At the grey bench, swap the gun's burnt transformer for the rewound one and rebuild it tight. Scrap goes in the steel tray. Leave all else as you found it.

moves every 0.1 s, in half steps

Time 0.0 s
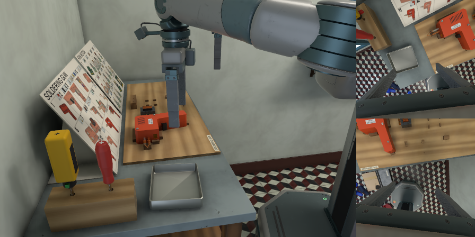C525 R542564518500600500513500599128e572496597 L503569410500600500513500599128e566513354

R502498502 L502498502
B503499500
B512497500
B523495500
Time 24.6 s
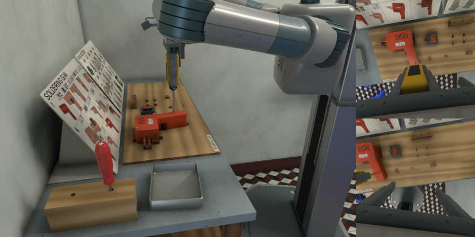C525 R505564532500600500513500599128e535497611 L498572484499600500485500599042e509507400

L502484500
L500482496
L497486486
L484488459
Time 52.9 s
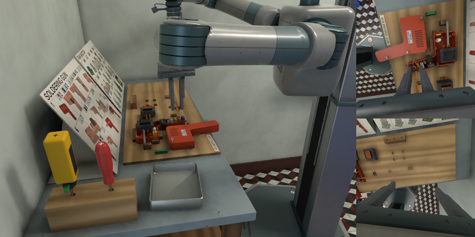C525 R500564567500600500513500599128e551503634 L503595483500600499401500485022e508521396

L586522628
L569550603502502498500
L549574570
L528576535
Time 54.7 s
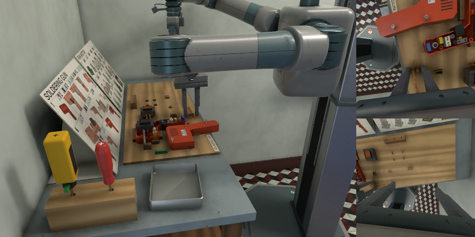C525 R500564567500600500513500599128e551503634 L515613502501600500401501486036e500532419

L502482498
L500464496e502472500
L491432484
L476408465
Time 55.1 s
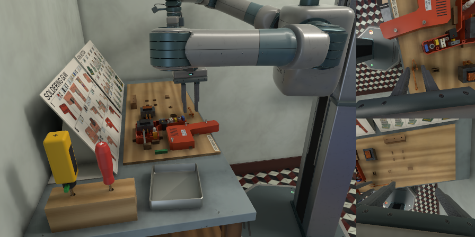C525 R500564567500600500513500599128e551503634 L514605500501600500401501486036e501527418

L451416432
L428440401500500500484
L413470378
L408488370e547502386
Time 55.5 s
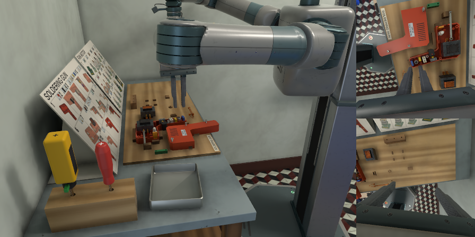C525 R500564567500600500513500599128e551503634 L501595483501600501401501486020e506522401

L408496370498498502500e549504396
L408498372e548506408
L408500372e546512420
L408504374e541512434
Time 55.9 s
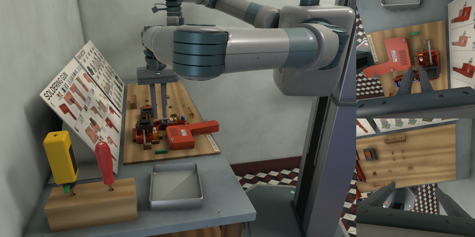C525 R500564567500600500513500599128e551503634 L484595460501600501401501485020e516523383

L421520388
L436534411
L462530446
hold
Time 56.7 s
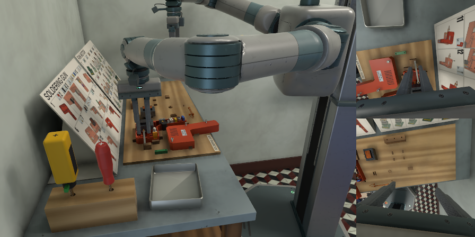C525 R500564567500600500513500599128e551503634 L474600445500600500401500485020e521526374

L502516502
L502532502500498500500
L500538500
L500534500
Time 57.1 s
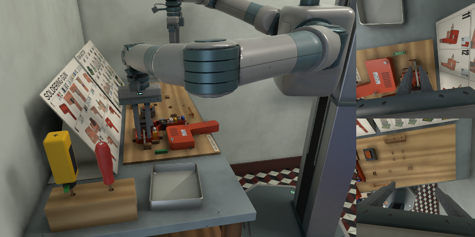C525 R500564567500600500513500599128e551503634 L473606445500600500401500484020e521529375

L502522500
L502512500500500502500
hold
L502500500
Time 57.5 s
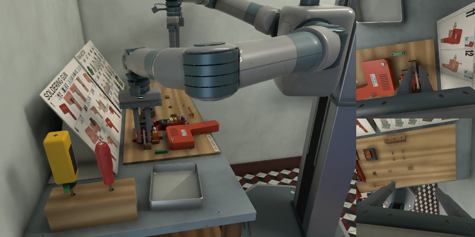C525 R500564567500600500513500599128e551503634 L473608445500600500401500484020e521530375

hold
L502498500500500500480
hold
hold
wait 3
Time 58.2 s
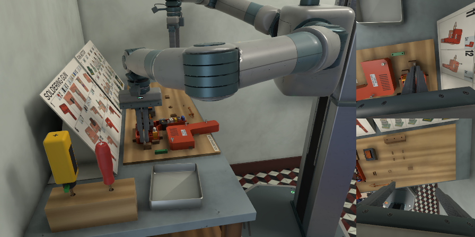C525 R500564567500600500513500599128e551503634 L473608445500600500401500484005e521530375

L502488502
L502478500
L502466500
L502458496
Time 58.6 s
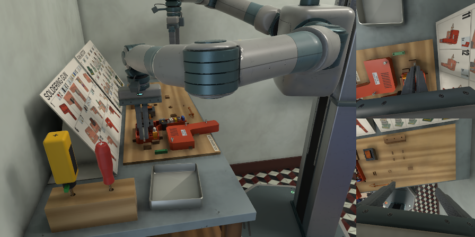C525 R500564567500600500513500599128e551503634 L473604445500600500401500484005e521529374

L493450480
L480450457
L465472428e521488475
L458502412
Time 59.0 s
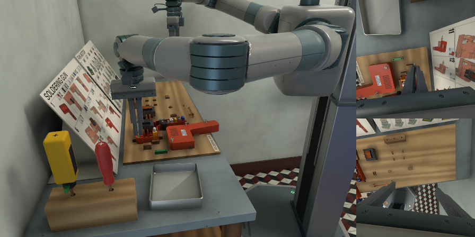C525 R500564567500600500513500599128e551503634 L469598436500600500401500484005e523526372

L465540424
L478568449
L489570475498502502500
L496554492
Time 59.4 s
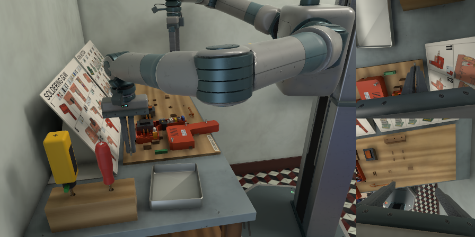C525 R500564567500600500513500599128e551503634 L465609428500600500401500485005e526530368

L500532500
L502520502
hold
L502506500
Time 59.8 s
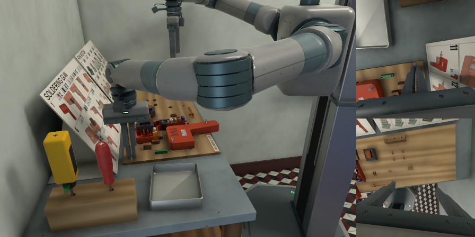C525 R500564567500600500513500599128e551503634 L465613428500600500401500485005e525533369

hold
hold
L502498500500500500515
hold
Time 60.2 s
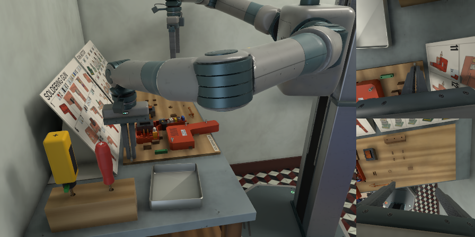C525 R500564567500600500513500599128e551503634 L465613428500600500401500485018e526533368

hold
L502498500
L502496500
L502482500
L504464504
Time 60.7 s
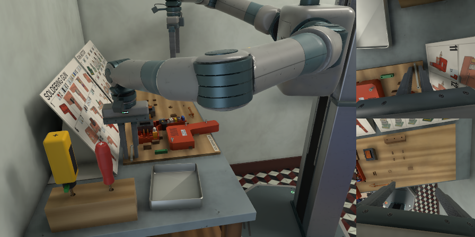C525 R500564567500600500513500599128e551503634 L465611428500600500401500485020e526533368

L507436524
L510420548500500500540e479462527
L516430589500500500540e464462546
L523454621498500500540
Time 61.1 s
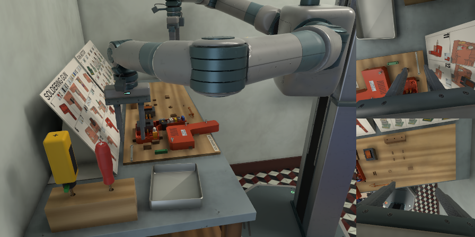C525 R500564567500600500513500599128e551503634 L467600438499600500401499485061e523527372

L526480643498500500524
L525492647
L524498635
L521500615502500498500
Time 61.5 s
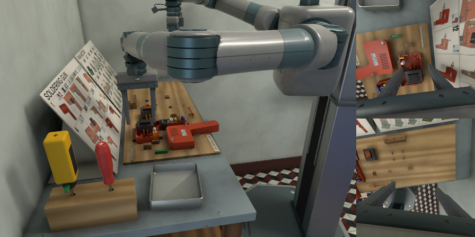C525 R500564567500600500513500599128e551503634 L470598463499600499401499485076e513525387

L515500573e472500555
L508500534e487498527
hold
hold
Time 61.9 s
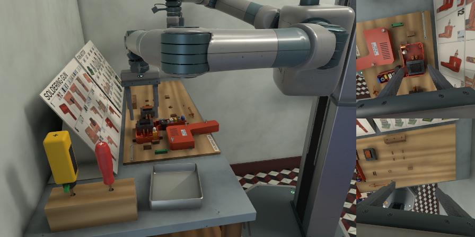C525 R500564567500600500513500599128e551503634 L471599470500600500401500485076e509525394

hold
L502516498
L502532498
L502540498500498502500
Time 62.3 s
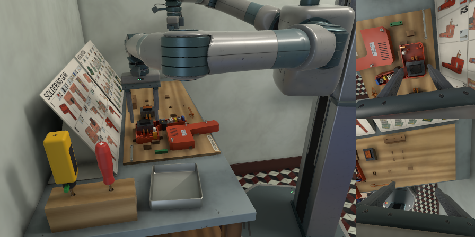C525 R500564567500600500513500599128e551503634 L471602470500600500401500485076e509526394

L502534498
L502522500
L502512500
hold
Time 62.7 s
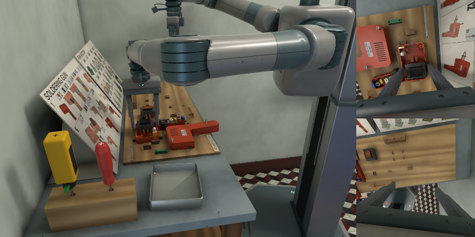C525 R500564567500600500513500599128e551503634 L471606470499600500401499484076e509529393

hold
hold
L502498500500500500473
hold
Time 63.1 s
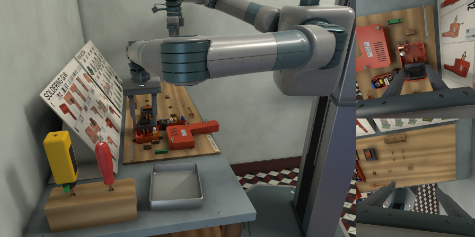C525 R500564567500600500513500599128e551503634 L471606469499600500401499484060e509529393

hold
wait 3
L502486500
L502472500
L502452500
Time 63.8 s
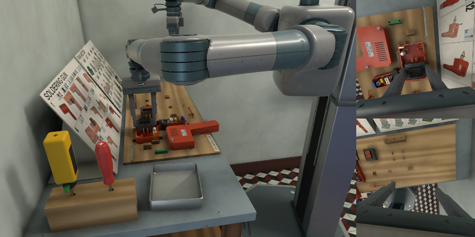C525 R500564567500600500513500599128e551503634 L471604470500600500401500484060e509528394

L504440496
L513428473
L523428441
L536446404
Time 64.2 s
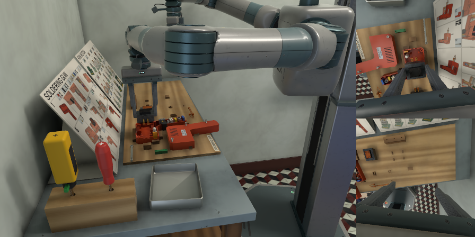C525 R500564567500600500513500599128e551503634 L474593463499600500401499484060e512523389

L546468378e567490397
L552486362e581502386
L552492358e589508388
L554494360e595512394
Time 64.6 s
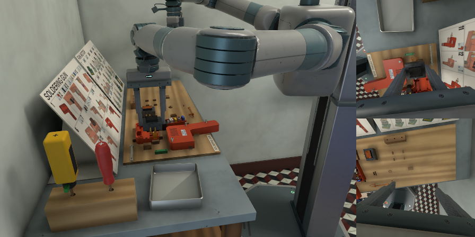C525 R500564567500600500513500599128e551503634 L482591439499600500401499484060e526523369

L552496360e603514399
L554496360e606514409
L554496358e612514415
L554500360
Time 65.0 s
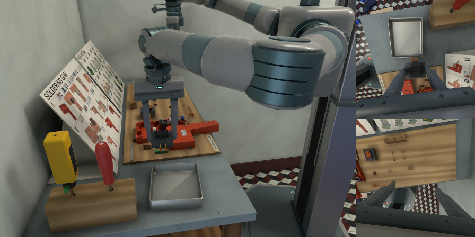C525 R500564567500600500513500599128e551503634 L492591414499600500401499484060e546525352

L552508366
L543526388
L532538415
L520532453
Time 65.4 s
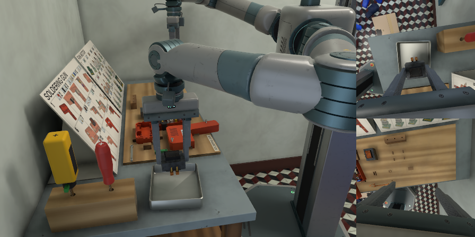C525 R500564566500600500513500599128e551503634 L499597395500600500401500484060e564530341

L509514480
hold
hold
hold
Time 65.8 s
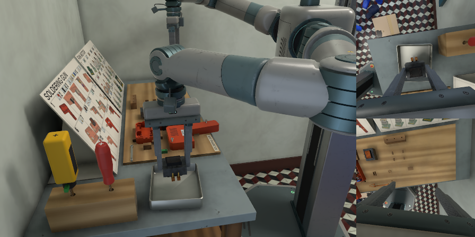C525 R500564567500600500513500599128e551503634 L499598394500600500401500484060e566531340

L504514502500500502500
L506532502
L506544502
L504540502
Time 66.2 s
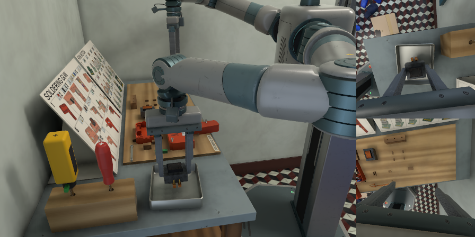C525 R500564566500600500513500599128e551503634 L500605394499600500401499484060e567532340

L502530502
L502520502
R504498502 L502510502
L502504500
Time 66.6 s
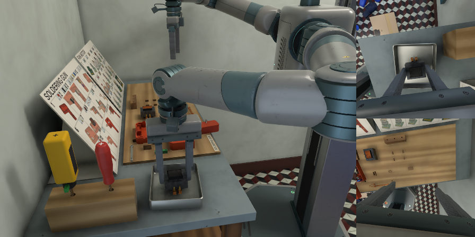C525 R500564566500600500513500599128e551503634 L500609394499600500401499484060e566533340

hold
hold
hold
L502494502
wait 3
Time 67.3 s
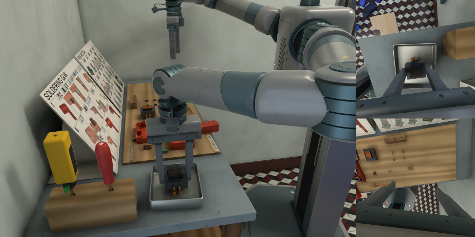C525 R500564566500600500513500599128e551503634 L500609394499600500401499484060e566533340

L502498500500500500516
hold
hold
hold
L502498502
